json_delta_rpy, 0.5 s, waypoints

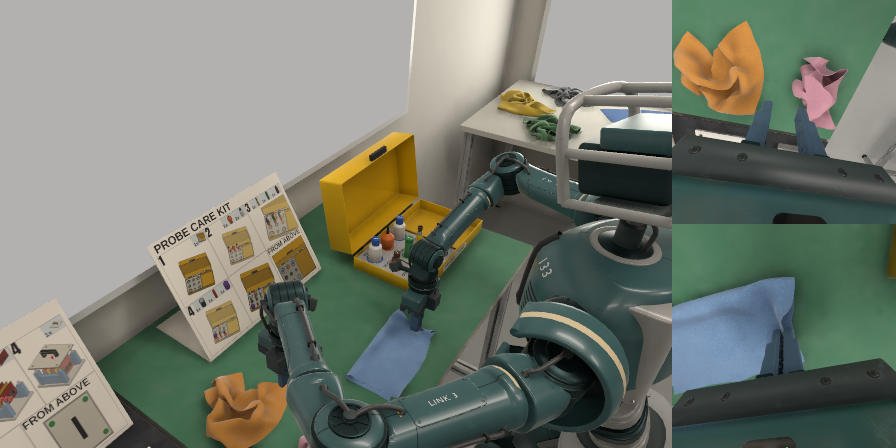R 398 -81 814, 1 4 -100, 2 -100 -4, 2. L 445 323 955, 1 0 -100, -100 0 -1, 30. Base. Camera -7 807 1753, 49 -67 -56, -81 -59 0

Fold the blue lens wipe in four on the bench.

{"right": {"position": {"x": -0.9, "y": 3.1, "z": 0.6}, "rotation": {"roll": 0.2, "pitch": 0.1, "yaw": 0.2}, "grip": 0.00}, "left": {"position": {"x": 0.4, "y": 0.1, "z": -0.2}}}
